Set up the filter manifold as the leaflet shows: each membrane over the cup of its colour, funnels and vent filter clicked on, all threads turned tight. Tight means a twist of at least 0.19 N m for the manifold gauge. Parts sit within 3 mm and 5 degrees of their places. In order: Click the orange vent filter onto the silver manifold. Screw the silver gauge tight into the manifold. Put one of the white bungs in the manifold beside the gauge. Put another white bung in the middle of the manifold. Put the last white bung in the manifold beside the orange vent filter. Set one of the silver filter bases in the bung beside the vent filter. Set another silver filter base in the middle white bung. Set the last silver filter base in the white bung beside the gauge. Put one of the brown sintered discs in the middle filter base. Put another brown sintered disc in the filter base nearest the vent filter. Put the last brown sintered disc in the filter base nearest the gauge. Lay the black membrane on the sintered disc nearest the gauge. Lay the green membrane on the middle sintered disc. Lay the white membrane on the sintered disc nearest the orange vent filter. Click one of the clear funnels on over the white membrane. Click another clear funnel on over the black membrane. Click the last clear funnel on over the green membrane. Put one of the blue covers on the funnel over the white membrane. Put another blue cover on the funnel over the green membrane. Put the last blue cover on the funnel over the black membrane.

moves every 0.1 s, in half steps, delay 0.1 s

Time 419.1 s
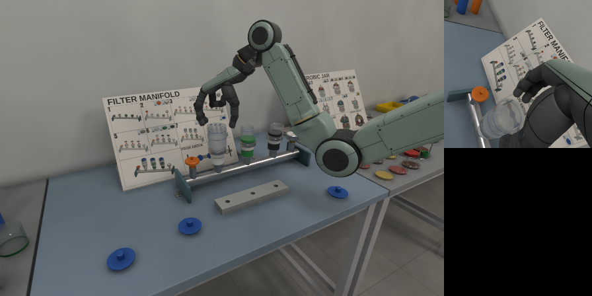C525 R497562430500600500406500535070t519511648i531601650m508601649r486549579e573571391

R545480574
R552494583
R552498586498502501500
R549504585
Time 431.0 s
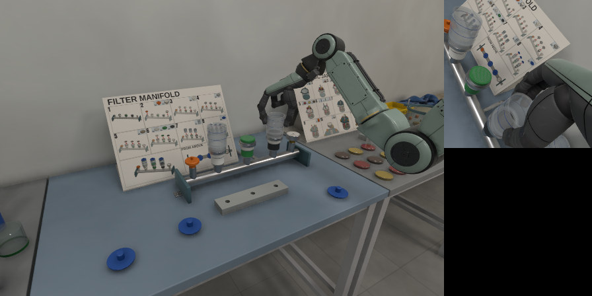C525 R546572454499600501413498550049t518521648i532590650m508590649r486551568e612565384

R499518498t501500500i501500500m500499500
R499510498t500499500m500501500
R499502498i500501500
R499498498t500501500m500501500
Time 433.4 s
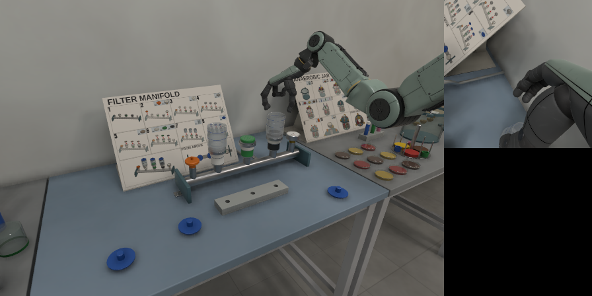C525 R556574498500600498414501550070t519511648i531601650m508601649r487549579e612547412

R516540565
R511534549
R509526534
R506516517
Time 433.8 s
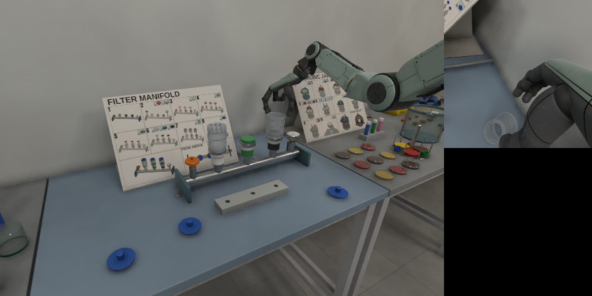C525 R560582512500600498414501551070t519511648i531601650m508601649r487549579e613540421

hold
hold
hold
R498528501
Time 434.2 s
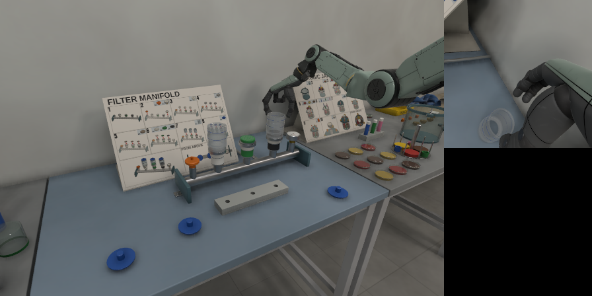C525 R561584514500600499414500551070t519511648i531601650m508601649r487549579e614538422

R498556501
R497570499
R498566501
R500554500
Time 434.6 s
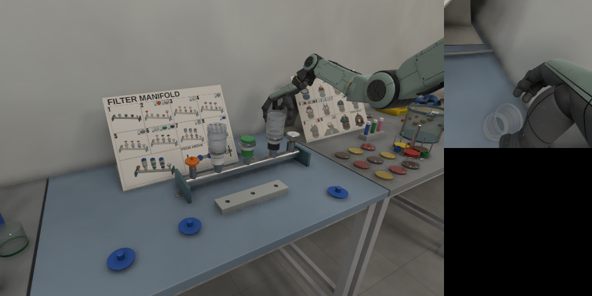C525 R560594514500600499414500551070t519511648i531601650m508601649r487549579e614539421

R502536499
R502518499
hold
hold
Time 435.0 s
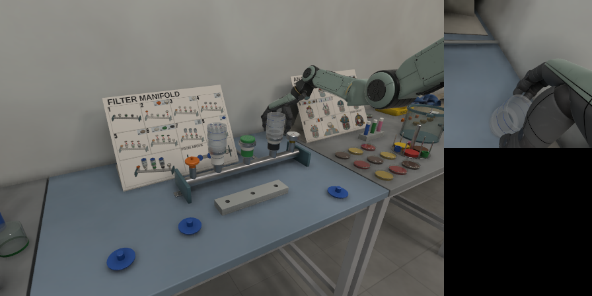C525 R560603514500600499414500551070t519511648i531601650m508601649r487549579e614539421

hold
Rt500504500i500496500m500497500
Rt500506500i500495500m500495500
Ri500495500
Rt500505500i500495500m500496500
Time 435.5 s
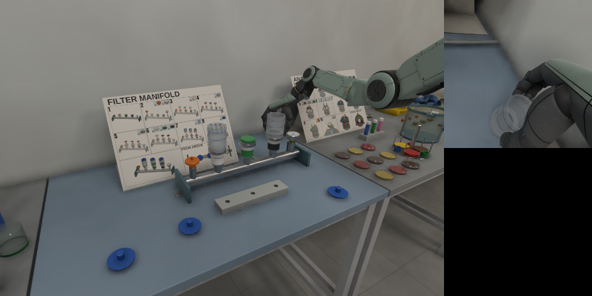C525 R560603514500600500414500551062t519516648i531597650m508598649r487549579e614539421

Rt500504500i500495500m500496500
Rt500504500i500495500m500496500
Rt500503500i500495500m500496500
Rt500499500i499500500m500496500
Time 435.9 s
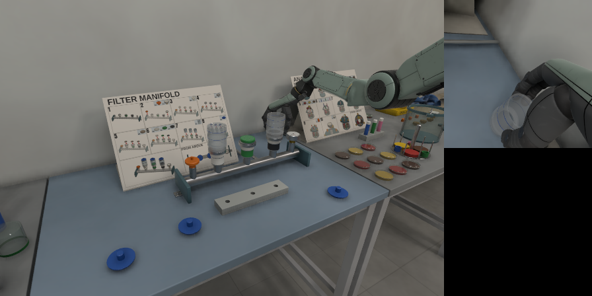C525 R560603514500600500414500551054t519519649i531592650m508593649r487549579e614539421

Rm500496500
Rt501506500i499497500m500499500
Rt501517498i500491499m500496499r500500497
Rt502526496i499487498m500491498
R499490498t502526495i499487497m500489497r500500496
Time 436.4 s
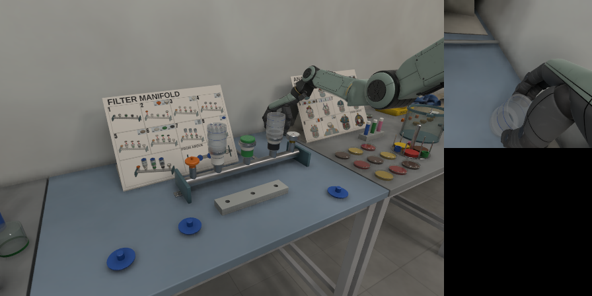C525 R560603514500600500414500551052t519520649i530591650m508591650r487549579e614539421

R496474498t502526495i499485497m500487497r500500497
R485458490r500500497
R469446479r500500497
R453442468r500501497
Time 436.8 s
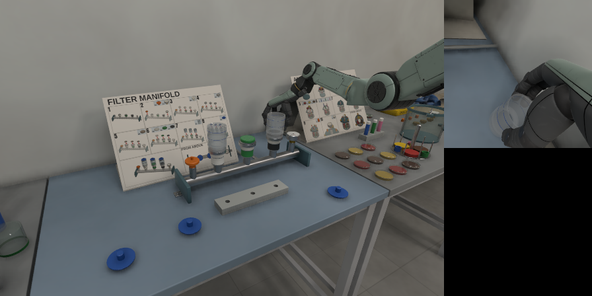C525 R559598513500600500414500551050t519521649i531590650m508591650r487549574e613540420

R442440458
R436444452t503527494r500501497
R434446449500498500500
R436450445r500501497
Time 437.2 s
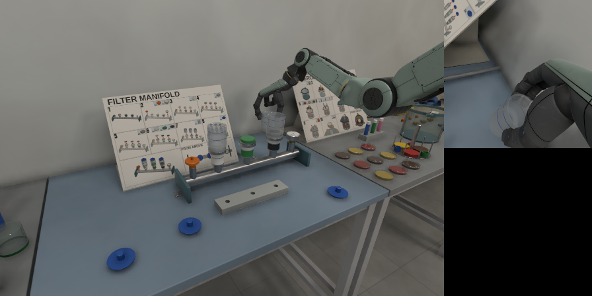C525 R547585505500600500414500551050t519521649i531590650m508591650r487550571e608543415

R436454441
R437460435
R440464431
R446468423
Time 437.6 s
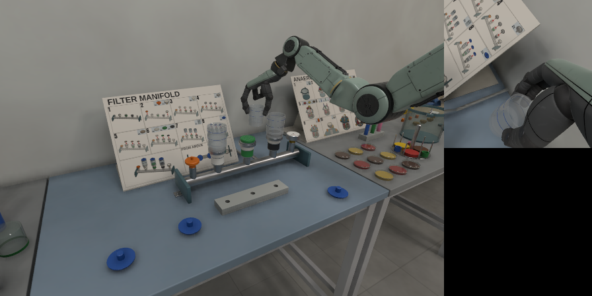C525 R533574492500600501414500551050t519521649i531590650m508591650r487551568e601545409

R453472419
R462474413
R471476410497498499500
R482474408
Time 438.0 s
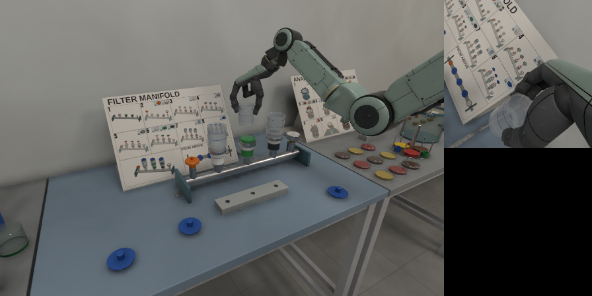C525 R522568474500600501414500551050t519521649i531590650m508591650r487551568e596550401

R492474406
R499474409
R504474418500498500500
R508478432
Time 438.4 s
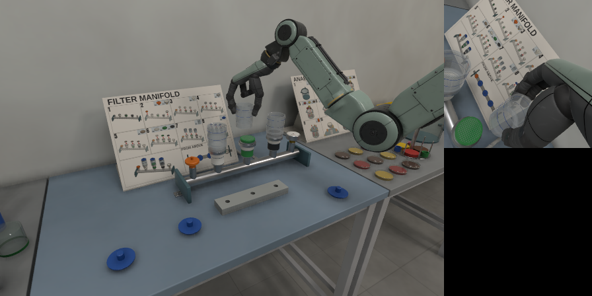C525 R519563456500600500413500550050t519521649i531590650m508591650r487551568e595555391

R509484450
R506490471
R502496487
hold
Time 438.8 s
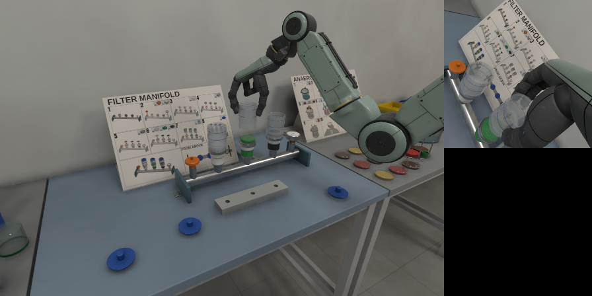C525 R521558442499600501413499549050t519521649i531590650m508591650r487551568e596558386

hold
Rt504526494i497485497r500501499
R503512501
R504534502
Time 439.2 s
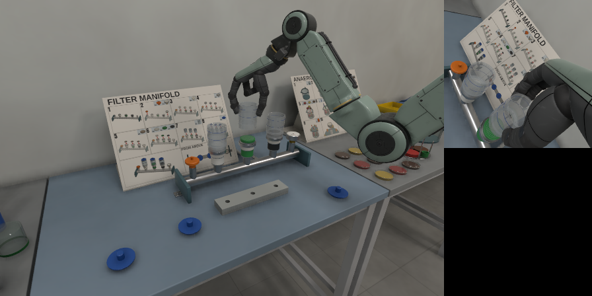C525 R521558441500600500413500549050t519521649i531590650m508591650r487551568e595558386

R504546502
R502540499
R500530500500500500500
R500524500
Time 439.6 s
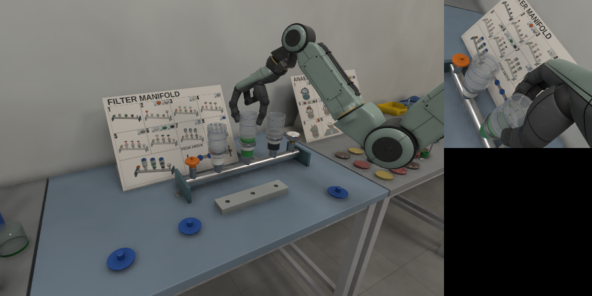C525 R521566442500600500413500549050t521521649i530590650m508590650r486552567e599561383

R500518500
R500512500
R500508500
R500506500
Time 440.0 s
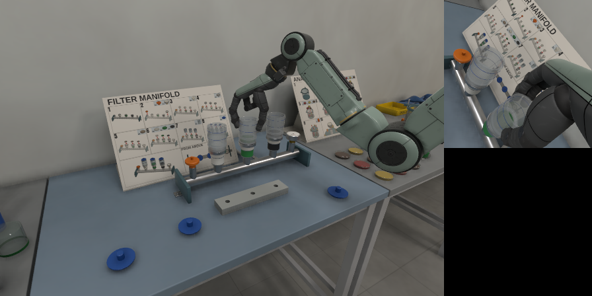C525 R521571442500600500413500549050t521521649i530590650m508590650r486552567e600562381

R502506499t501527495
hold
R500506500
hold
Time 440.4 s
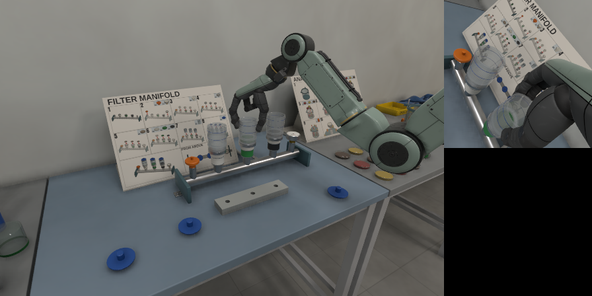C525 R521571441500600500413500549050t520521649i530590650m508590650r486552567e601562381

hold
R500512500t502538490i498479496m500483495r500500501
R500518500t503543487i498477495m500481494
R502524499
R500530500t503544487m500481494
R500534500
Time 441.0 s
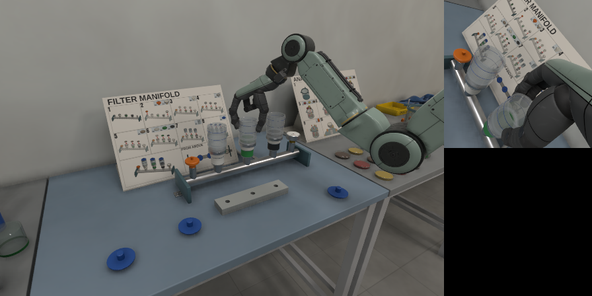C525 R521571441499600501413499549049t520521648i531590650m508590649r486552568e601563381

R500538500r500500499
R501538502
hold
hold
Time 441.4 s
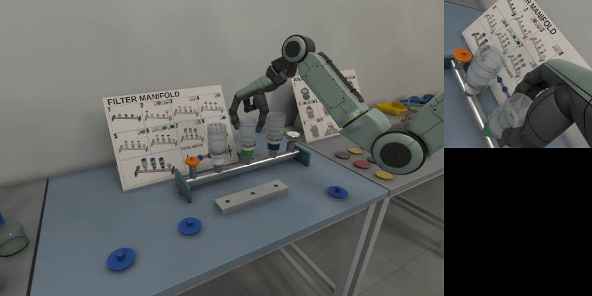C525 R521572441499600501413499549049t520521649i531590650m508590649r486552567e601563381

R501528502t502523496i499488498m500490498
R501520502t500501500i500499500m500499500
R501512502t500499500i500501500m500501500
R502504499
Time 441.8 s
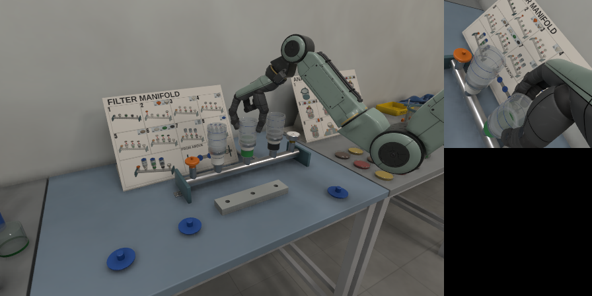C525 R521572441500600500413499549052t520519649i531590650m508591649r486552567e601563381

R502500499t500501500i500501500m500501500
R502498499t499500500m500501500
R500496500t500496500i499505500m500505500r500500501
Rt500492500i499509500m500509500r500498506
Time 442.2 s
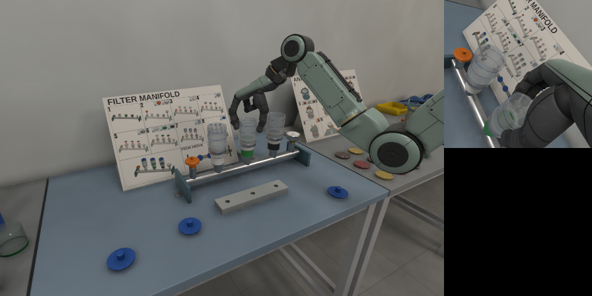C525 R521572441500600500413500549055t520518649i531593650m508593649r486552567e601563381

R500498500i499509500m500509500
R500494500t500496500i500504500m500504500r500499506
R500480500r500499506
R499464498r500499506
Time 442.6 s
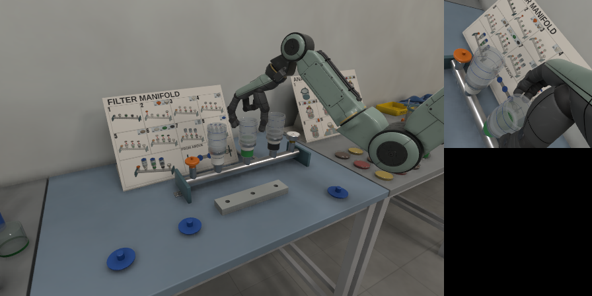C525 R521570441500600500413500549071t520511649i530601650m508601649r487550574e600562381

R498448492500498500500
R492440479500496500500
R478452452500490500500r500500501
R465466427500486500500
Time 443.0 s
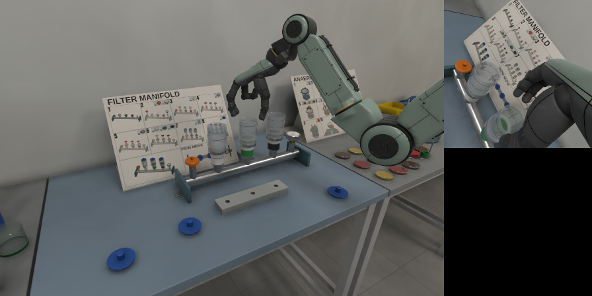C525 R520559438499600500412499547071t520511649i530601650m508601649r487549579e596559384

R459480413499486498500t500501500
R458490411499486498500
R459500413500486500500
R458510415498488501500
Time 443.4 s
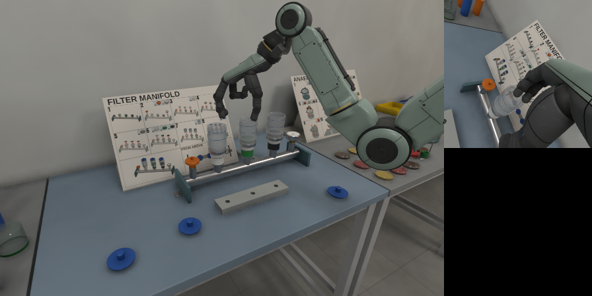C525 R511555419500600501407500537070t520511649i530601650m508601649r487549579e591559379

R458524418498492501500
R457538421500494500500
R458550427
R458556434
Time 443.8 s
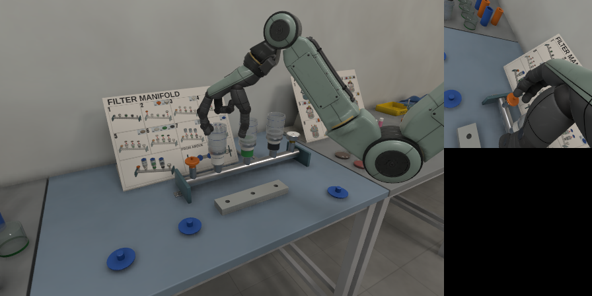C525 R501561401500600501405500532070t520512649i530601650m508601649r487549579e589561370

R458562439498500501500
R456564443498502501500
R455568445
R455568448499504503500
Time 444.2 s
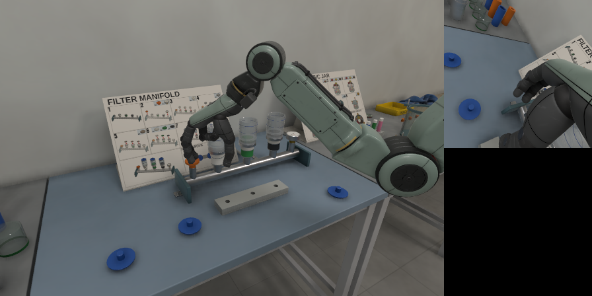C525 R491575388501600500405501532070t520512649i530601650m508601649r487549579e590563361

R459562455499506503500
R463556462501504502500
R468544470501502502500
R478532478
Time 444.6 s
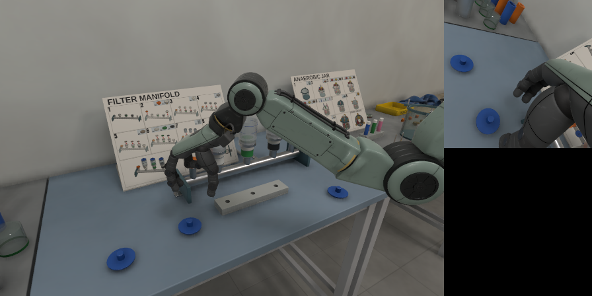C525 R483589378501600500406501535070t520512649i530601650m508601649r487549579e590564356

R489516490499502503500
R496504498
hold
hold
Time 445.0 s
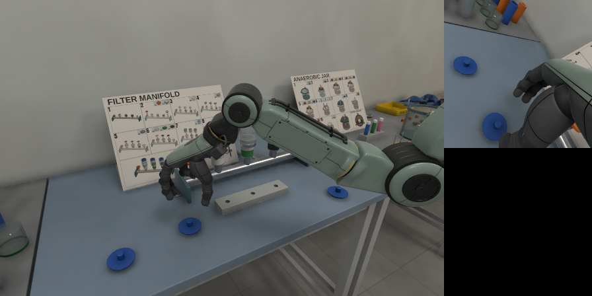C525 R480592376500600500407500536070t520512649i530601650m508601649r487549579e590564355

R501526502t500502500i500499500m500499500
R501554502t500505500i500495500m500495500
R500568500t500508500i500492500m500492500
R500566500500500500500t500510500i500490500m500490500
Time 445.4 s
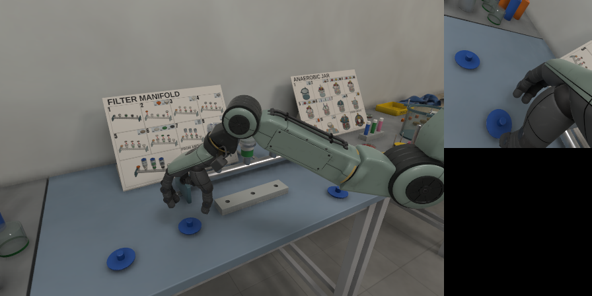C525 R480599376500600500407500536064t520515649i530598650m508598649r487549579e591565355

R500556500t500511500i500489500m500489500
R500538500t500510500i500489500m500489500
R502520499t500509500m500490500
Rt500504500i500495500m500496500
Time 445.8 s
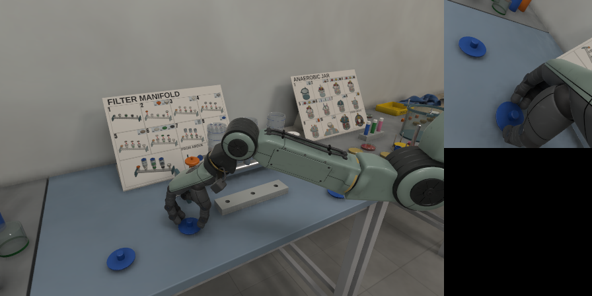C525 R480610376500600500407500536038t520527649i530584650m508584650r487549579e593566354

R500500500t500503500i500496500m500497500
Rt500499500i500499500m500500501
Rt500510498i500495499m500495499r500500499
Rt499502500i500497500m500498500r500500501
Rt499504500i500495500m500496500
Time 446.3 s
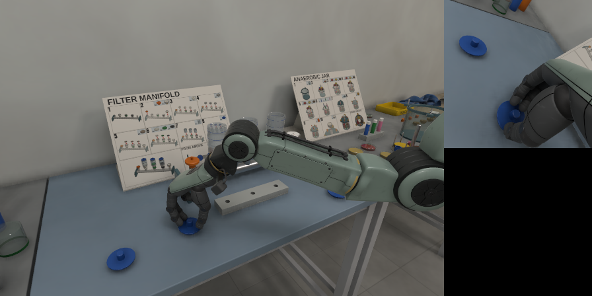C525 R480610376500600500407500536029t520532649i530580650m508580650r487549579e594566354

R498498501t500502501i500496501m500496501r500500501
Rt500504500i500495500m500495500
R500500500t500504500i500494500m500495500
Rt500505500i500493500m500494500
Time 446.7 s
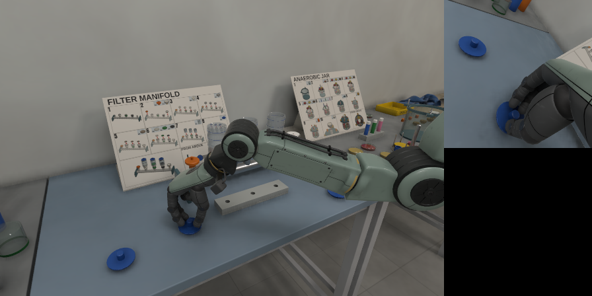C525 R480610376500600500407500536018t520537649i531574650m508574650r487549580e593566354

Ri500494500m500495500
Rt500505500i500493500m500494500
Rt500500499i500498500m500494500
Rt500505499i499497499m500498499r500500499
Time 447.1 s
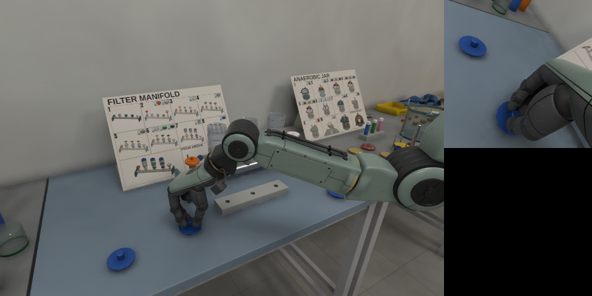C525 R480610376500600500407500536008t519540649i531567651m508569650r487549580e593566354

Rt501511496i499495497m500497497r500500497
Rt501514496m500497497r500500496
R500494500i499494498m500495498
R501478502t501511497m499494497r500500497
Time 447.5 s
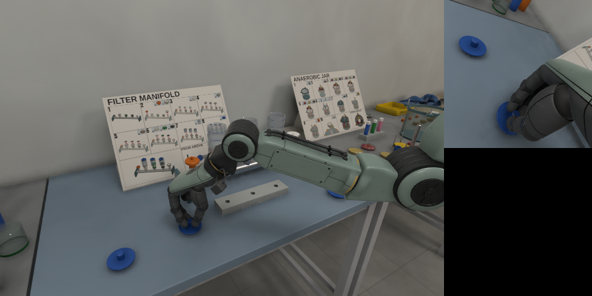C525 R480610376500600500407500536005t520542648i531566650m508568650r487549577e594566354

R501460502r500500497
R502440508r500500497
R504426514r500500497
R506414522t501513496i498493497m500494497r500501497
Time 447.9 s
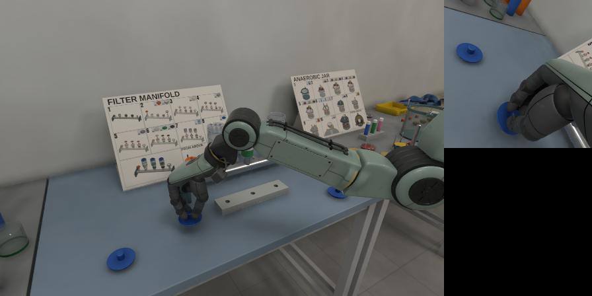C525 R480602377500600500407500536005t520542648i531565650m508568650r487549574e592565355

R508410528t501514496i498492497m500493497r500501497
R512410535t501515495r500501497
R512410539r500501497
R514414546
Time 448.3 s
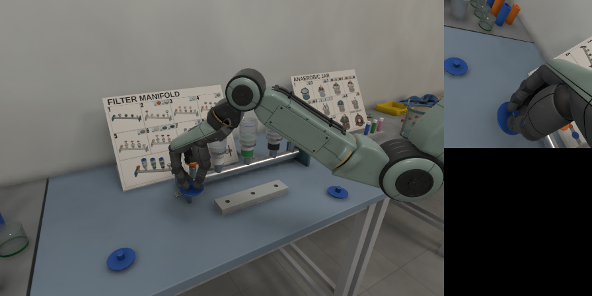C525 R482583383499600500407499536004t520542648i531565650m508568650r487550570e588563358

R514418550m500492497r500502498
R516424558
R520430565
R522440571
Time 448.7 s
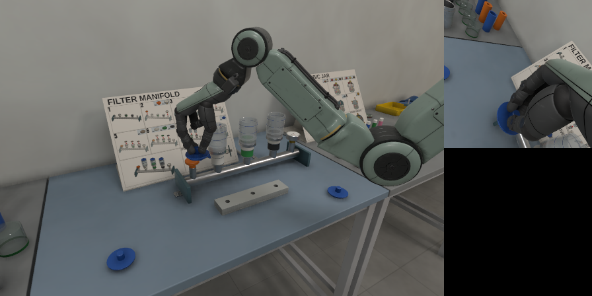C525 R485567392499600500407500536004t520543648i531565650m508568650r487552567e582558365

R524448579
R527460584
R528470586500498500500
R525478581
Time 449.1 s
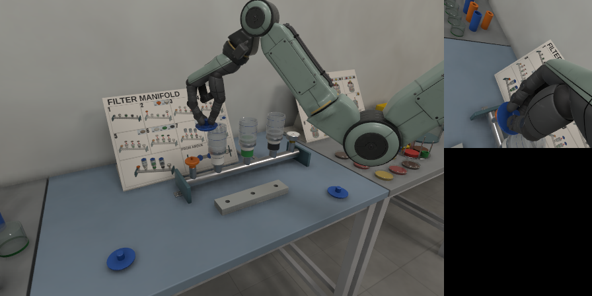C525 R491553411500600500407500536004t520543648i531565650m508568650r487552567e579553375

R521484569
R516486553
R513490537
R506496517
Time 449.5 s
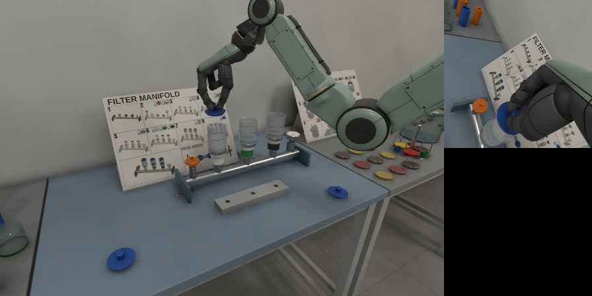C525 R496549425500600499406500535004t520543648i531565650m508568650r487552567e579549384

hold
hold
hold
hold
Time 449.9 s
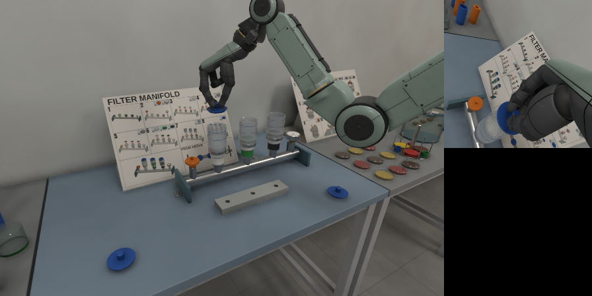C525 R497549428500600500406500535004t520543648i531565650m508568650r487552567e579549386

R500524500
R499548498
R499550498
R499538498
